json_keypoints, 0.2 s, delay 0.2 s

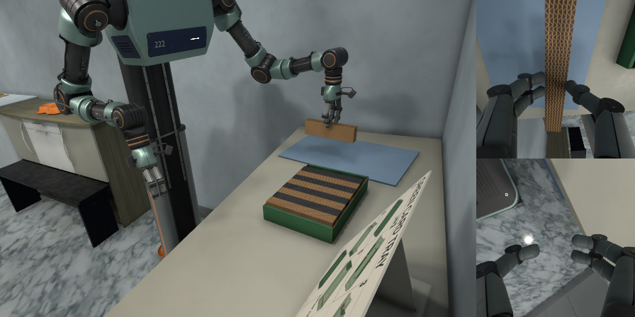R 261 -265 106, 30 -6 -95, 91 -27 30, 40, tips 0 -29 130, 12 28 131, -12 28 131. L 444 405 150, -3 0 -100, 6 -100 0, 26, tips 0 22 145, 12 -21 146, -12 -21 146. Base. Camera 953 -610 547, -64 63 -43, 73 68 -9
{"right": {"points": [225.5, -258.1, 220.6, 234.0, -256.9, 97.2, 288.6, -273.0, 115.3], "thumb": [0.0, -29.1, 129.6], "index": [11.5, 27.8, 130.9], "middle": [-11.5, 27.6, 130.7]}, "left": {"points": [446.7, 404.5, 269.6, 444.8, 381.7, 149.6, 442.3, 427.6, 149.7], "thumb": [0.0, 21.8, 144.7], "index": [11.5, -21.3, 146.1], "middle": [-11.5, -21.3, 146.2]}, "base": [0.0, 0.0, 0.000]}

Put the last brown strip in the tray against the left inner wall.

{"right": {"points": [225.3, -258.3, 220.4, 234.1, -257.1, 97.1, 288.3, -273.1, 115.1], "thumb": [0.0, -28.9, 129.9], "index": [11.5, 28.0, 130.8], "middle": [-11.5, 27.4, 130.3]}, "left": {"points": [502.2, 318.2, 263.8, 498.2, 301.5, 144.1, 495.7, 332.7, 143.9], "thumb": [0.0, 14.4, 142.4], "index": [11.5, -15.5, 144.5], "middle": [-11.5, -15.6, 144.7]}, "base": [-0.1, 0.1, 0.000]}
